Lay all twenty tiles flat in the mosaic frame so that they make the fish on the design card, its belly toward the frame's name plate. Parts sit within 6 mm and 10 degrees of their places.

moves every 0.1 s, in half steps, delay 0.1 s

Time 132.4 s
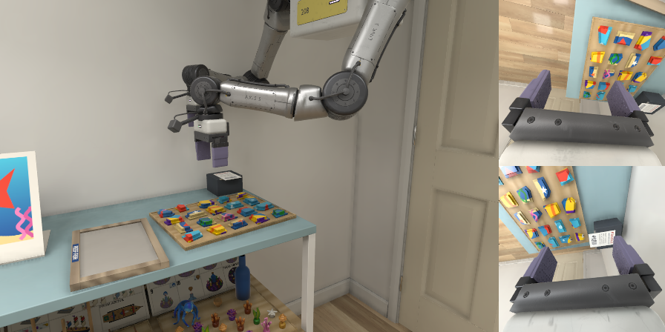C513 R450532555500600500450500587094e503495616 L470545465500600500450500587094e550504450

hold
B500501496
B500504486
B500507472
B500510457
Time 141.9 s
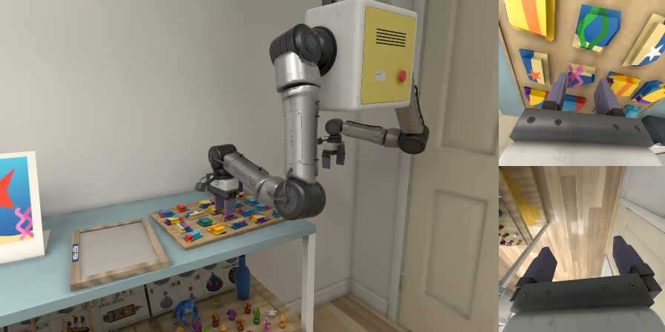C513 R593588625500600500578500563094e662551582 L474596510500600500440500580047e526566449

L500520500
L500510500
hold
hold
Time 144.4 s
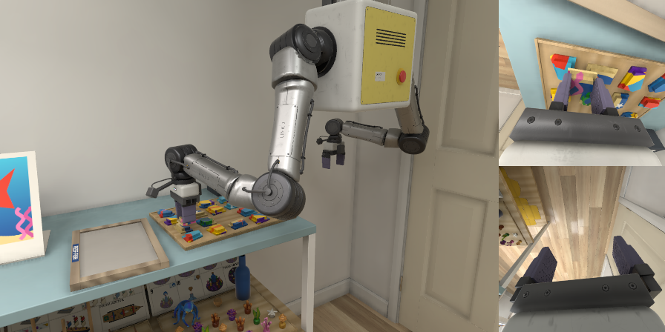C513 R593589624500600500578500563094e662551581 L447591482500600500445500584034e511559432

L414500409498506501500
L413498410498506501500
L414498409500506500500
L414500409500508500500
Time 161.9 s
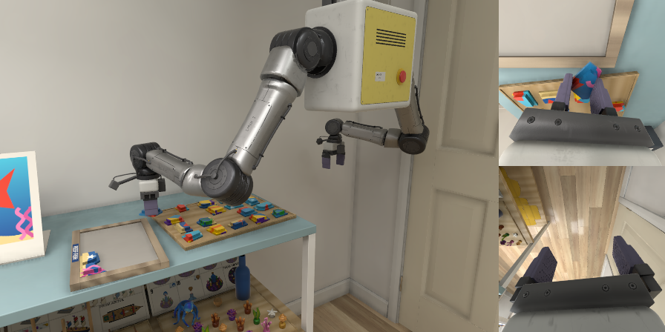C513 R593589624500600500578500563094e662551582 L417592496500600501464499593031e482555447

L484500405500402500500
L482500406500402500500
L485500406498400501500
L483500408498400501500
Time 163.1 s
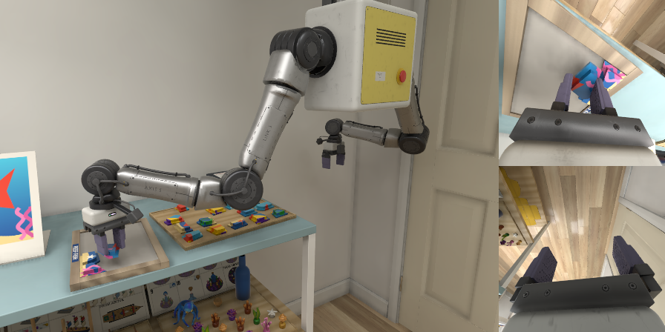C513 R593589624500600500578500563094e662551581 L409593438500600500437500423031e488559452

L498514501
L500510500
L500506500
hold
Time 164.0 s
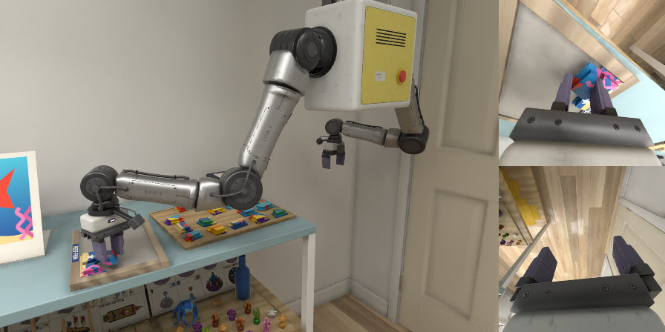C513 R593589624500600500578500563094e662551582 L408596437500600500440500420031e488559453

L500510500
L500510500
L500510500
L499508498
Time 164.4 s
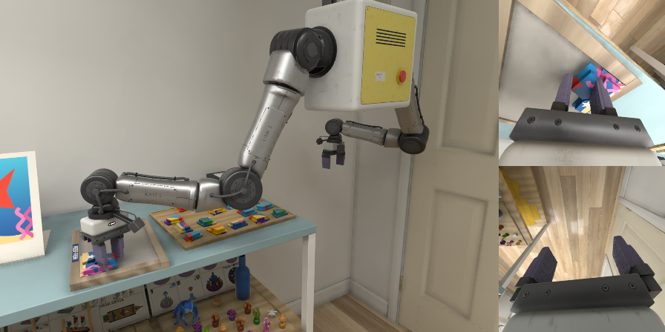C513 R593589625500600500578500563094e662551582 L408598437500600500440500420031e488560453

L498508497
L496506495
L498504497
hold
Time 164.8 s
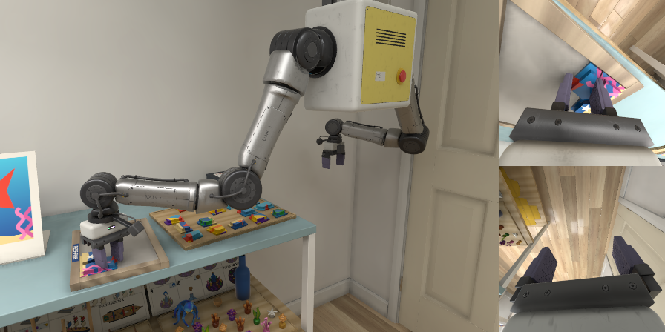C513 R593589625500600500578500563094e662551582 L408600437500600500440500420031e488559453

hold
L500502500500500500510
L500502500500500500504
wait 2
L500500500
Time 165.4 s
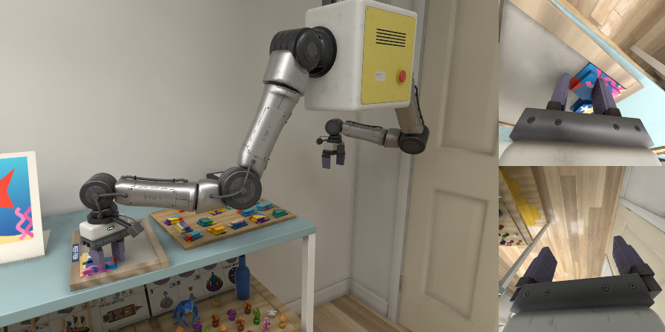C513 R593589625500600500578500563094e662551581 L408601437500600500440500420036e488559453

hold
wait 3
L500476500
L505454504500502500500
L524460525500516500500
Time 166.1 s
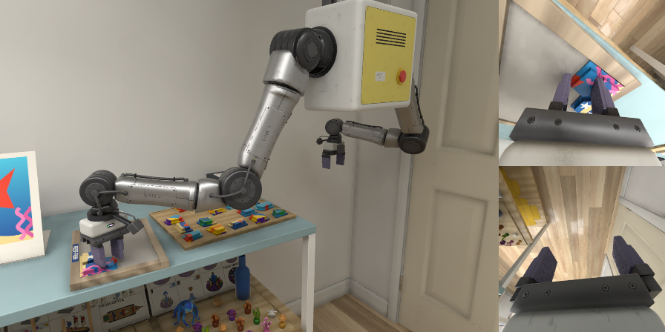C513 R593589625500600500578500563094e662551582 L408597437500600500440500420035e488559453

L550480550500532500521e550522500
L579496576500546497500e574528499
L593500590500556497500e587528502
L598502597502560499500e590524503
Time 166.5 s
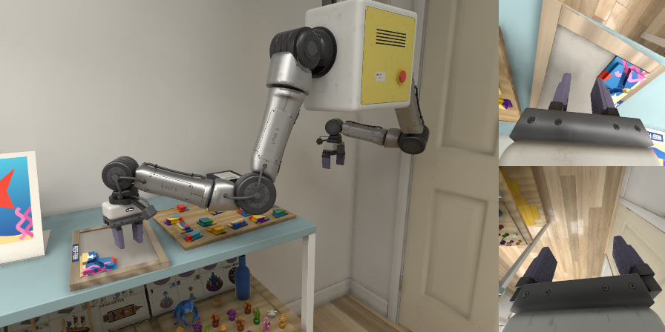C513 R593589625500600500578500563094e662551582 L417593446500600500425499434035e497563453

L598502597502562499500e587518500
L598502597502562499500e580512497
L598502597500562500500e574506495
L598502597500560500500e567502492
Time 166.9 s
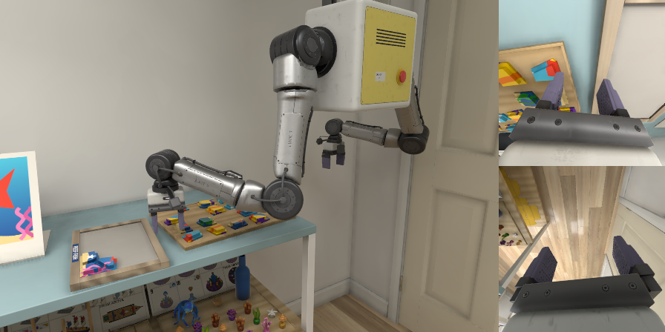C513 R593589625500600500578500563094e662551582 L438593467499600500403499474056e516567453

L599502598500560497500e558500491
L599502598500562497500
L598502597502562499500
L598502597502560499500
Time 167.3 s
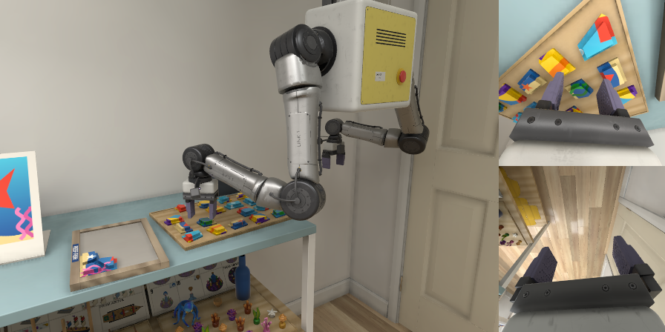C513 R593589624500600500578500563094e662551582 L461593491499600499403499525056e528567452

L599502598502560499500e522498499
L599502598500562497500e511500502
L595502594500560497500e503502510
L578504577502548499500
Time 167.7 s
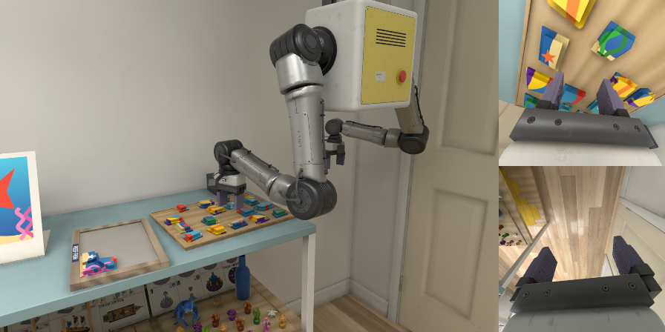C513 R593589624500600500578500563094e662551582 L481593512500600499423500564056e534567452

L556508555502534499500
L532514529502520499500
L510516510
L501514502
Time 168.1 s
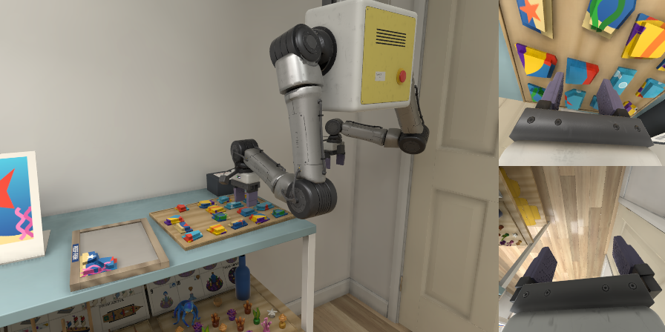C513 R593589625500600500578500563094e662551581 L491595522500600500439500579056e534567454

L500510500
L500506500
hold
hold
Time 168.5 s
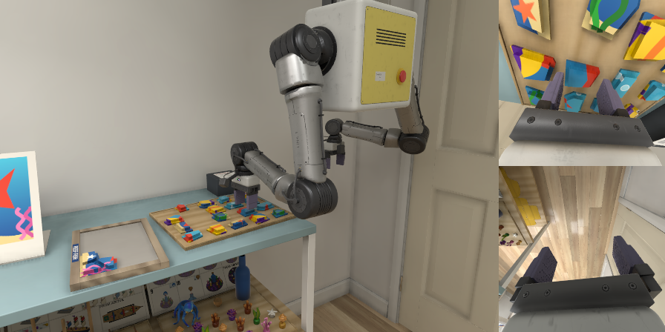C513 R593589625500600500578500563094e662551582 L491597522500600500439500579056e534567454

hold
L500512500
L500524500
L502524499
L502518499
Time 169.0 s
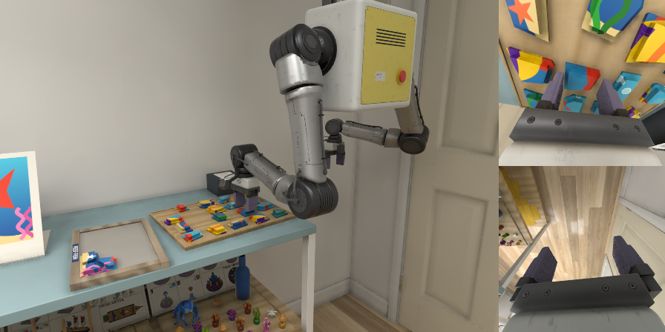C513 R593589625500600500578500563094e662551582 L491599522500600500439500579056e535567454

L500510500
hold
hold
L500500500500500500483
hold
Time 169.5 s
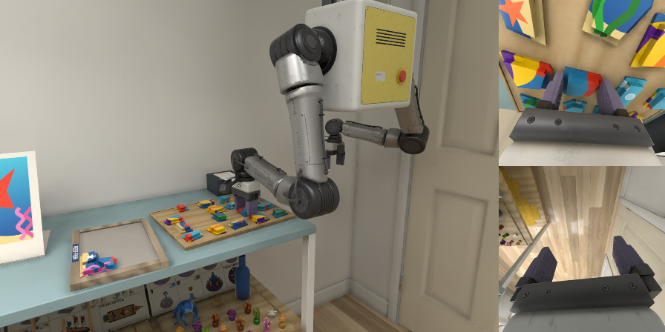C513 R593589625500600500578500563094e662551582 L491602522500600500439500579056e535567453

hold
hold
hold
hold
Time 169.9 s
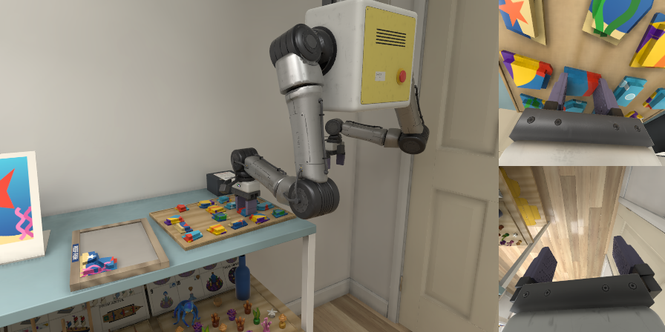C513 R593589625500600500578500563094e662551582 L491602522500600500439500579044e535567453

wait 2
L500476500
L496454498
L477454480e477500490
L456468455500502500500
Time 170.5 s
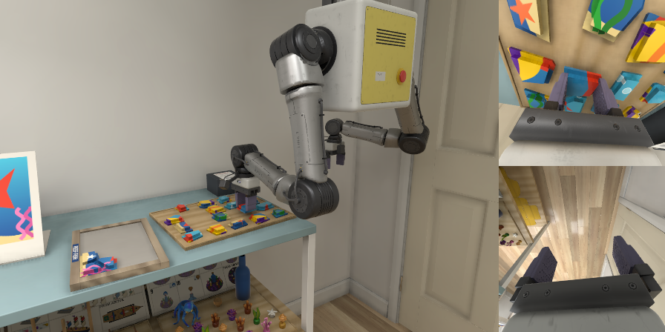C513 R593589624500600500578500563094e662551581 L491597521500600501439499579044e535567454

L435482426497506500500
L422492413497508500500
L414496409500506500500
L413498408500506500500e458474434
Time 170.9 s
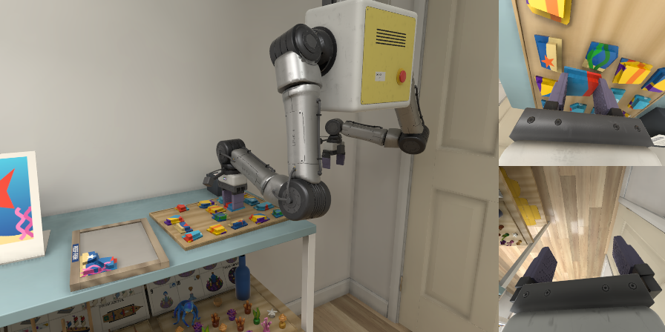C513 R593589624500600500578500563094e662551582 L479592508500600500442500581044e527565445

L415500406500508500500e456470435
L415500406500508500500e460470440
L416500408501506502500e462470446
L416500408498506501500
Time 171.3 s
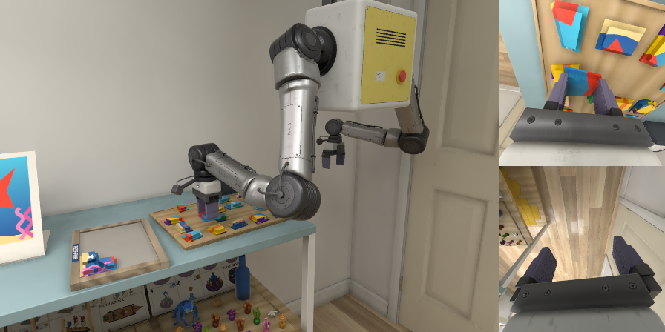C513 R593589624500600500578500563094e662551581 L460592487501600500447500584044e518559431

L414500409498506501500
L414498409500506500500
L416498408500506500500
L415500406498508501500
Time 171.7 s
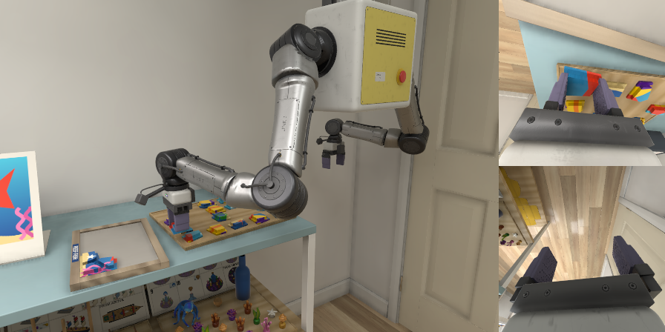C513 R593589625500600500578500563094e662551582 L442592467501600500450500587044e510553422

L416500408498508501500
L418500411498506501500
L433504428500504503500
L452506449501504502500
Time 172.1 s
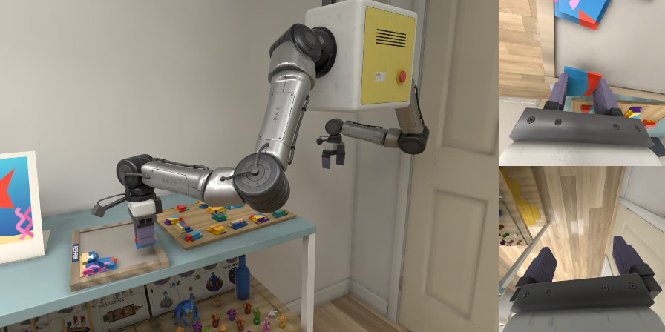C513 R593589624500600500578500563094e662551582 L424592447501600500455500589044e500546416

L476512475500502500500
L494516492
L501516502
L501512502
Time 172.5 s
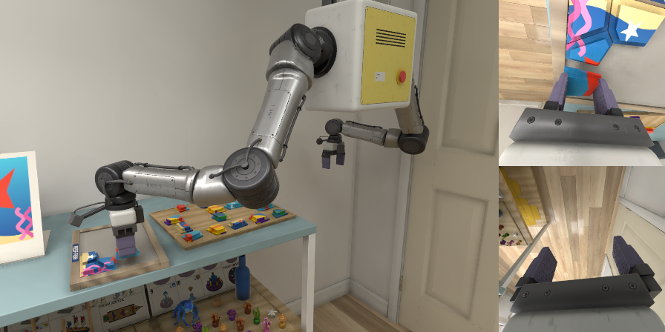C513 R593589624500600500578500563094e662551582 L418594440500600501457500590044e496544416

hold
hold
hold
L501502502
L501506502
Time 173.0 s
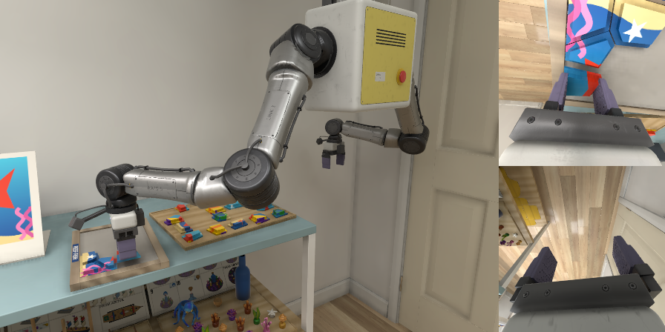C513 R593589625500600500578500563094e662551582 L418596440500600500457500590044e496544416

L502508499
L502510499
L500510500
L500510500
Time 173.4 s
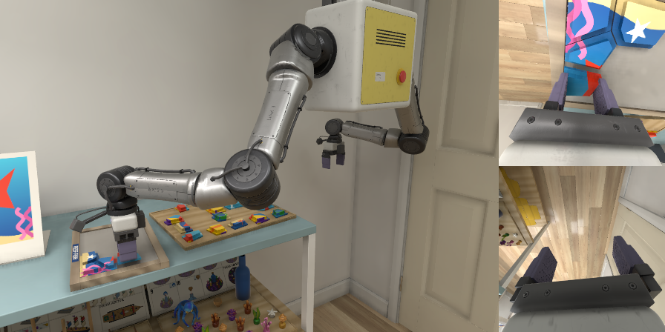C513 R593589625500600500578500563094e662551582 L418598440500600500457500590044e496544416

L500510500
L499510498
L498508497
L499506496
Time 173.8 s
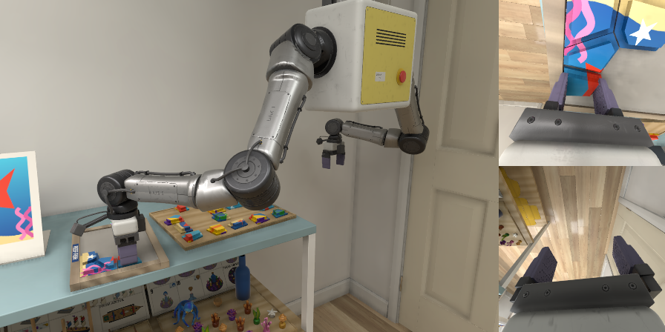C513 R593589625500600500578500563094e662551582 L418600440500600500456500590044e496545417

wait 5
L500502497
hold
hold
L502502499500500500510
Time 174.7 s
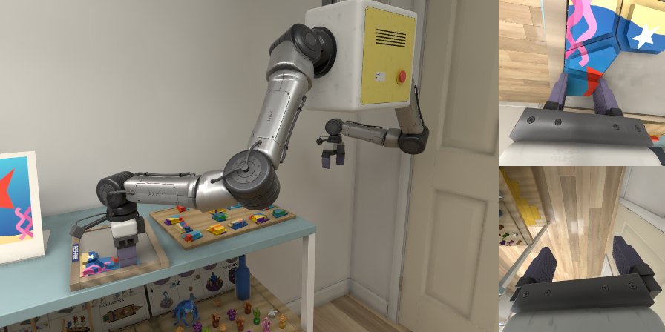C513 R593589625500600500578500563094e662551582 L418601439500600500457500590044e496545417

L502502499500500500504
hold
hold
hold
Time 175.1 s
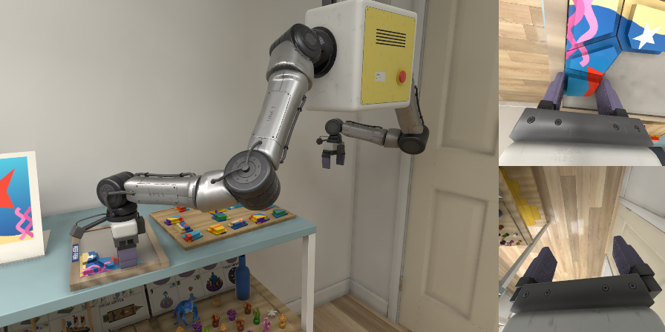C513 R593589625500600500578500563094e662551582 L418601439500600500457500590054e496545417

hold
hold
hold
L500476503
L504456505
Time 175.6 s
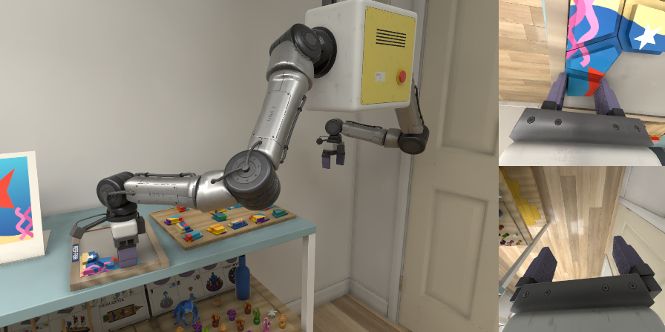C513 R593589624500600500578500563094e662551582 L418601439500600500457500590048e496545417

L522460523500510500500
L549478548500522500518
L574494575500532500500
L586498588500538500500e534504492
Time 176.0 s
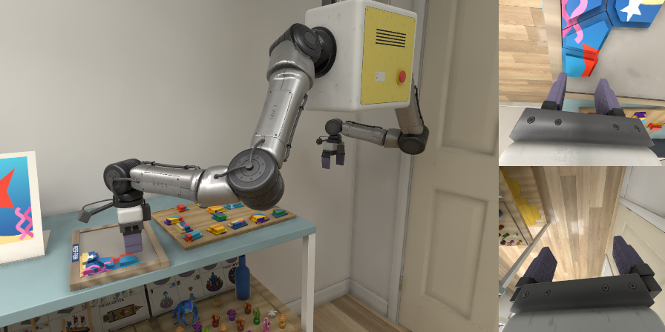C513 R593589624500600500578500563094e662551582 L423593444500600500464500593048e499544414

L591500594499540498500e530504493
L592500593499542498500
L594502595502542499500
L594502595502542499500
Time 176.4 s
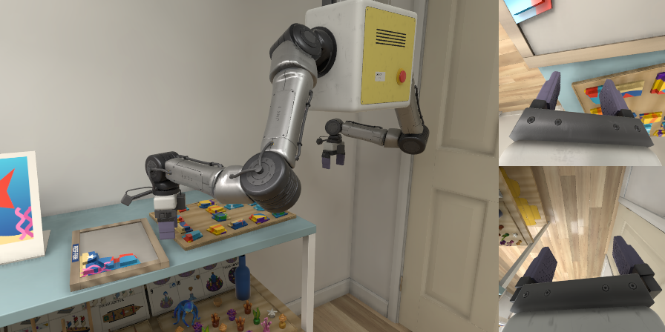C513 R593589624500600500578500563094e662551582 L442593464500600499492501600066e506545413

L591500594502542499500
L591500594502542499500
L591500594502540499500
L592500596500540500500
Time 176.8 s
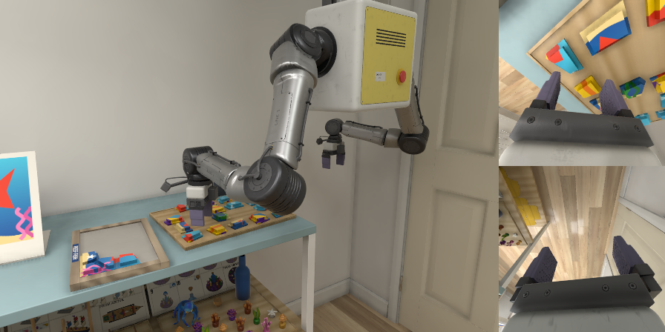C513 R593589624500600500578500563094e662551582 L459593482500600500520500598066e507549417

L591500594500542500500
L591500594502542499500
L591502594500540497500
L592502596499542498500
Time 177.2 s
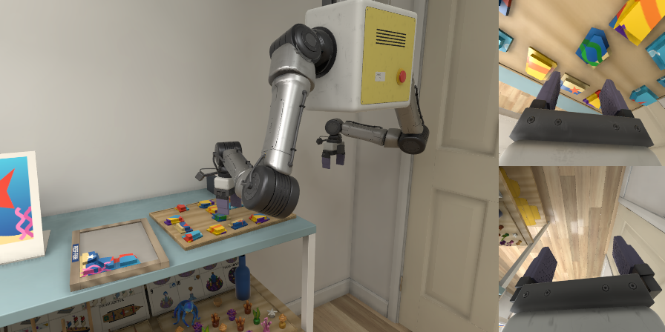C513 R593589625500600500578500563094e662551582 L481593505499600500552500586066e505555427

L592500596500542500500
L588500591502540499500
L571504572502532499500
L551506552500522500500
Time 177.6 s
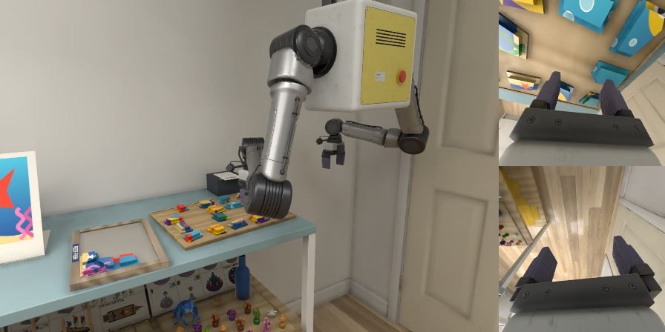C513 R593589625500600500578500563094e662551582 L501593526500600500575500566066e505563446

L528510527500512500500
L509514508
L499516498
L499512498
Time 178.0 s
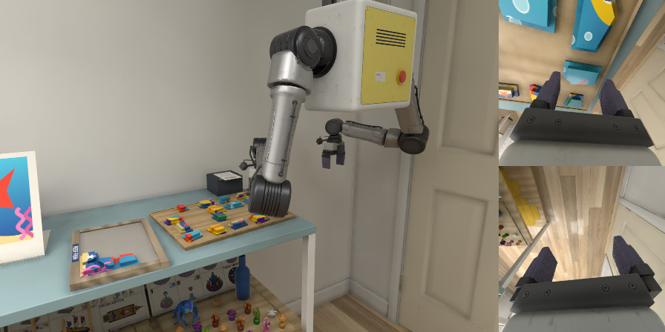C513 R593589625500600500578500563094e662551582 L508595533499600500582501557066e507566453

hold
hold
hold
hold
hold
